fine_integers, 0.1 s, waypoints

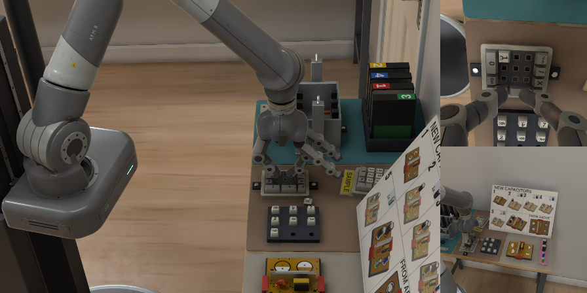R 483 238 67, 0 0 -100, 97 23 0, 14, tips 0 -20 176, 30 124 157, 0 17 178, -30 123 158. Camera 812 -1008 1180, -28 73 -63, 95 30 -7
48326,23751,6677,19512,24580,0,1357,0,-2003,17573,3034,12413,15717,0,1684,17791,-3034,12318,15845

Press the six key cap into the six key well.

48221,17441,6677,19419,24484,273,1597,0,-2132,17625,3034,12482,15651,0,1851,17839,-3034,12479,15733
